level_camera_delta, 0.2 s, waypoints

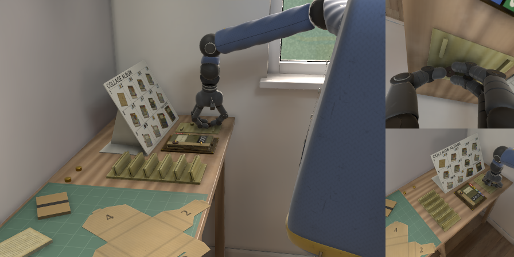R 53 643 1762, -2 96 28, -100 0 -7, 8, tips 0 -19 159, 15 13 160, -15 12 160. Base. Camera 654, -1 35 94, 100 2 0

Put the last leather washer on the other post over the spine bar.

R497492499498501500492t500503498i500497498m500498499 B500500500
